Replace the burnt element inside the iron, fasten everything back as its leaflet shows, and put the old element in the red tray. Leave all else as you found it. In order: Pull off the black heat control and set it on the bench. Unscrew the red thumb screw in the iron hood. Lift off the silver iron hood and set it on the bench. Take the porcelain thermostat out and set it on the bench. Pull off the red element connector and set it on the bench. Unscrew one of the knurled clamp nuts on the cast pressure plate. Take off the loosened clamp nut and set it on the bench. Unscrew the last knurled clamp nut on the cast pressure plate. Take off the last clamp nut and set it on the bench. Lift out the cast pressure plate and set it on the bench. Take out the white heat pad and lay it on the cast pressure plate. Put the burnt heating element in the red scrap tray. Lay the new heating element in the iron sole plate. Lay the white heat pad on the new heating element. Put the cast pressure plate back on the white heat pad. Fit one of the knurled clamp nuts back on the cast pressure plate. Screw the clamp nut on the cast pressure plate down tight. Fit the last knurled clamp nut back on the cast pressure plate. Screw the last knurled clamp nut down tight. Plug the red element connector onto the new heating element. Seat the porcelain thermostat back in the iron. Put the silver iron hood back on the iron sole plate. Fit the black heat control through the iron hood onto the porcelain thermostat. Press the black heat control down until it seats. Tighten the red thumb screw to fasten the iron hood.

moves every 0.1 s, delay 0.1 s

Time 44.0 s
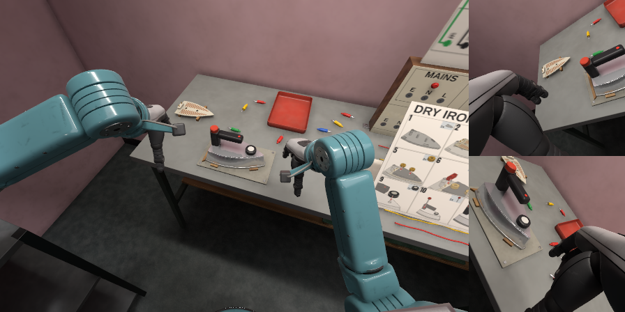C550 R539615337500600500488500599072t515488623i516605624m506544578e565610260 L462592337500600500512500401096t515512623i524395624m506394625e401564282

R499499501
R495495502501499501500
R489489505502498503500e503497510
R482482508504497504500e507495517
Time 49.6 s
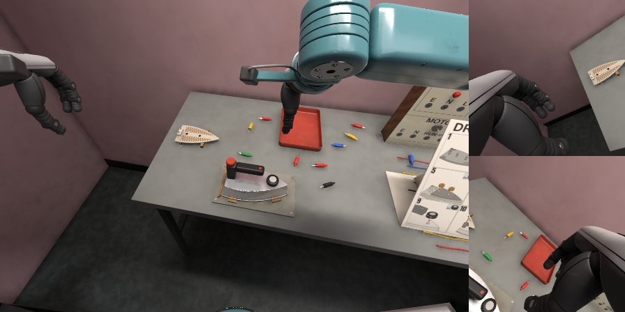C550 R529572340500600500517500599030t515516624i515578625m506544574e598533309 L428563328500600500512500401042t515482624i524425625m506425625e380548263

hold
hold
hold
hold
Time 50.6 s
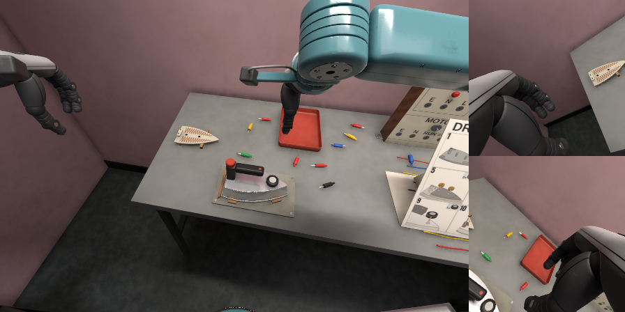C550 R529573340500600500517500599030t515516624i515578625m506544574e597538310 L428563328500600500512500401042t515482624i524425625m506425625e380550264

R500522501e497536506 L500522501e501526505
R499526500e497539506 L500526500e500529504
R499527500e497538506 L500528500499500500500e500529504
R500524500499500500500e497534506 L500524501e500526504
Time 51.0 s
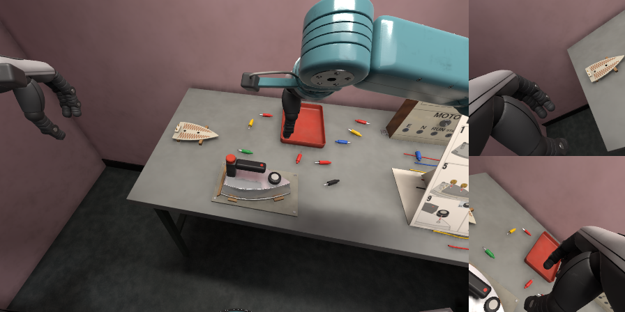C550 R529574337500600500517500599030t515516624i515578625m506544574e596545310 L428564325500600500512500401042t515482624i524425625m506425625e380553263

R500522500e497530506 L501522500e499523504
R500522500e498528506 L501521500e499523504
R500520500e498524506 L500520500e499523505
R500519500e499520507 L500519500e499523505
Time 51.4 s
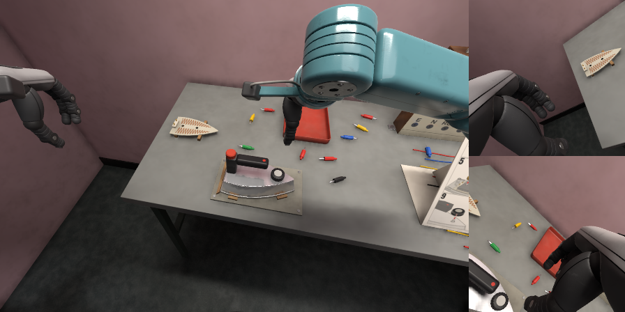C550 R530575334500600499517501599030t515516624i515578625m506544574e596548309 L429565322500600499512499401042t515482624i524425625m506425625e380554261

R500520500e500518507 L500520500e499523505
R500521500e501517507 L500521500e499523505
R500520500e501516507 L500520500e499523505
R500520500e501515507 L500520500e499522505
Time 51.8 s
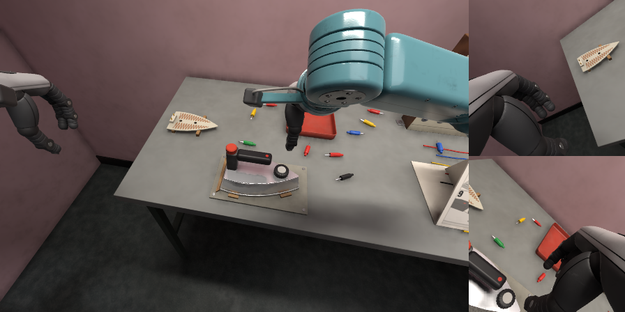C550 R530574330500600499517501599030t515516624i515578625m506544574e596546308 L429565318500600499512499401042t515482624i524425625m506425625e380555260

R500520500e501515507 L500520500e498522505
R500519500e501515508 L499519500e498522506
R500521500e500516508 L499520500e498524506
R500521500e500516508 L500521500e499524506
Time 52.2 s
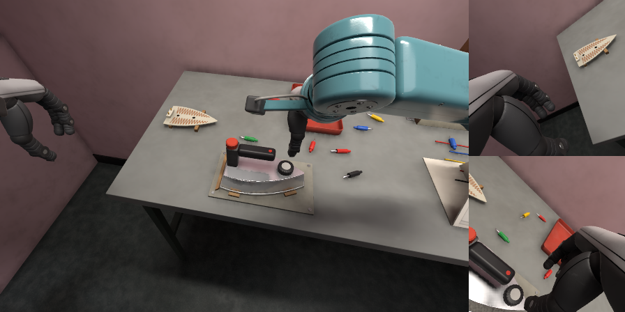C550 R530574326500600499517501599030t515516624i515578625m506544574e597544307 L430564314500600499512499401042t515482624i524425625m506425625e379556258

R500519500e500514508 L500520500e499522506
R500517499e500513508 L501517499e498521507
R500514500e499512509 L500514499e499519509
R500509499501500500500e499508507 L500509499501500500500e499514508
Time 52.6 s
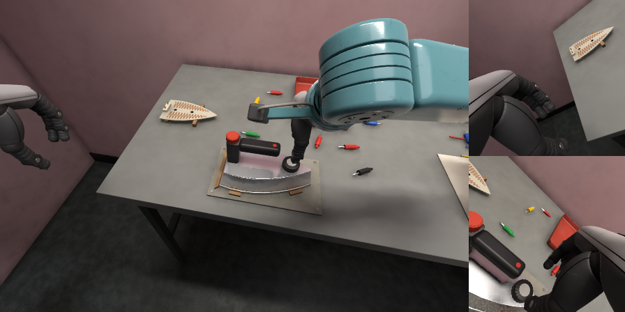C550 R531573321500600499517501599030t515516624i515578625m506544574e598541306 L430563309500600499512499401042t515482624i524425625m506425625e379556256

Le500507504
R500500499
hold
hold
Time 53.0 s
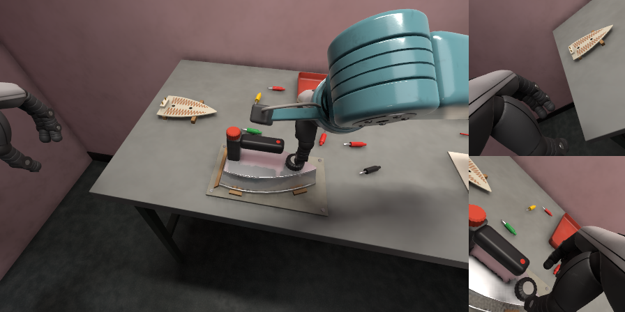C550 R531570319500600500517500599030t515516624i515578625m506544574e598538305 L430561307500600500512500401042t515482624i524425625m506425625e379554256

hold
L500500500
R501506501 L507499501500505500500t500494500i500505500m500505500e501497503
R502515502e505499497 L519499504500512500500t500489500i500511500m500510500e501491506
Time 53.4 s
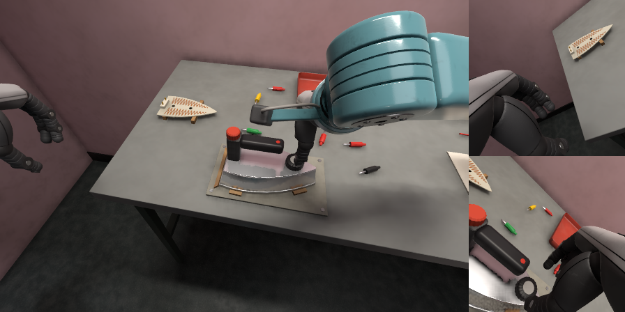C550 R531571320500600500517500599030t515516624i515578625m506544574e598539305 L431561307500600500512500401041t515482624i524425625m506425625e380554256

R503523502500501499500e506497497 L534498507500522500500t500488500i500512500m500511500e503485512
R502526501e505498497 L547496509500531500500t500490500i500512500m500511500e509485521
R500522500500500500500e503500498 L555496510500537500500t500492500i500505500m500504500e519494530
R500511500 L559496511500539499500t500498500i500505500m500504500
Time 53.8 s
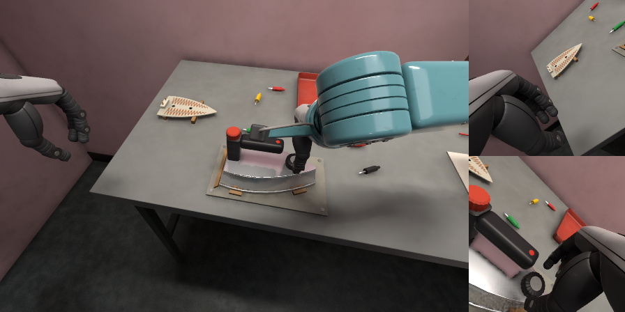C550 R532581320501600500518500598030t515516624i515578625m506544574e600538304 L446560310499600500476500403016t515469624i524439626m506438625e384549265

L560496511500540499500t500497500m500503500
L560496512500540499500t500496499i500504499m500503499
L560496512500540499500t502480493i498510496m500509496
L560495511500539499500t500498500i500501500m500501500
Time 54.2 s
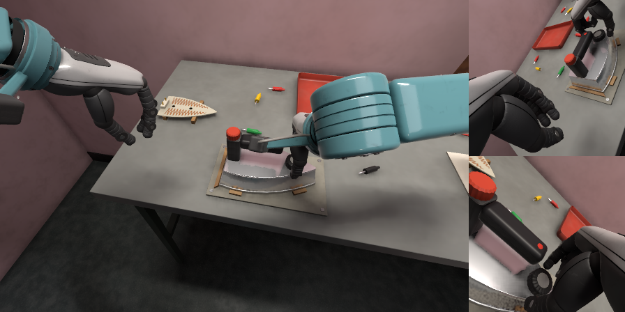C550 R532582320500600500518500598030t515516624i515578625m506544574e600538304 L471558316499600499427499432007t516464624i524443625m506441624e400550282

L560495511501539499500t501489496i499505498m500505498
L559496511501539500500t499508503i501496502m500496503
L557501511501538500500
L555508510501537499500
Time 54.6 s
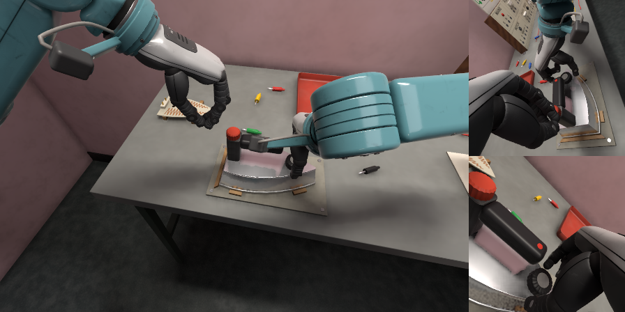C550 R532582320500600500518500598030t515516624i515578625m506544574e600538304 L496556321499600500401499483000t516459623i523445625m506444624e424548294

L542518508501528499500m500499500
L523526504501515500500i500499500
L507523502500506500500t500501500
L501512501
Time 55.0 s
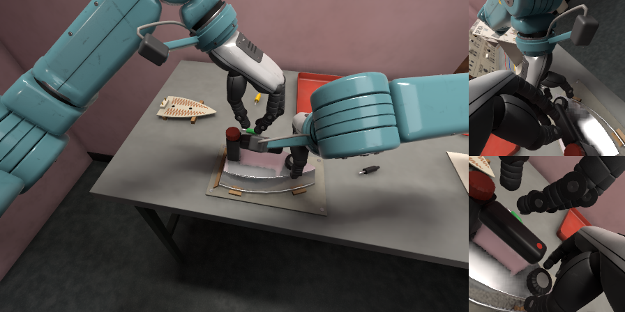C550 R532582320500600500518500598030t515516624i515578625m506544574e600538304 L511564324499600500402499517007t515464624i524442626m506442625e436550296

hold
hold
hold
Rt500503500i500498500 L499502500
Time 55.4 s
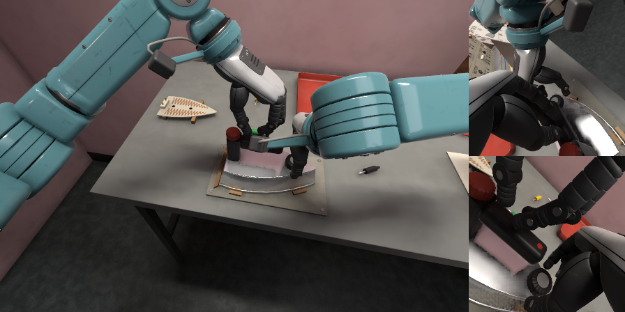C550 R532582320500600500518500598030t515516624i515578625m506544574e600538304 L511566324499600500402499518008t515465624i524442626m506442625e436550296

R500501501t500505500i500495500e501494500 L499504500
Rt500505500e501490500 L500505500
Rt500504500i500496500 L500505500
Rt500504500i500496500e501492500 L500506500
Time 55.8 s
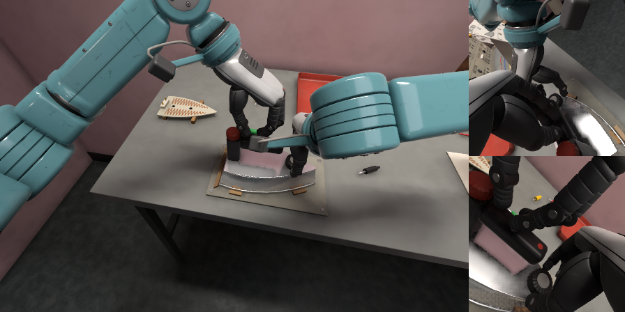C550 R532582320500600500518500598024t515520624i515574625m506544574e600536304 L511567324499600500402499518008t515465624i524442626m506442625e436551296

Ri500496500 L500506500
R500500500t500499500i500496500e501491500
Rt500499500i500501500e500491500 L500506501500500500500
Rt501514497i501487497m500500498
